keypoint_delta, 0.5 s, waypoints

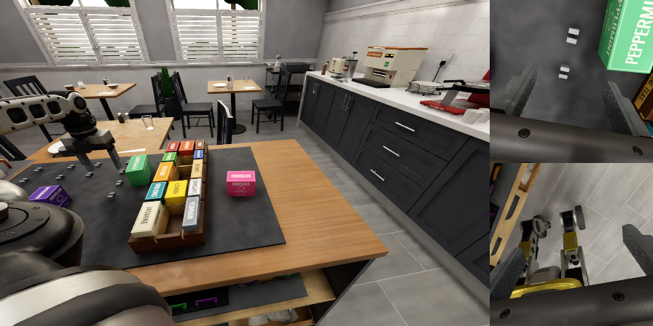R 291 203 13, 0 100 0, 81 0 -58, 110. L -470 347 469, 0 100 0, 99 0 17, 75. Base. Head 35 35. Camera 469, 0 58 81, 100 0 0

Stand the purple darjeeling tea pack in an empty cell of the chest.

R500500500 L349503402499501500500501499 B500500500
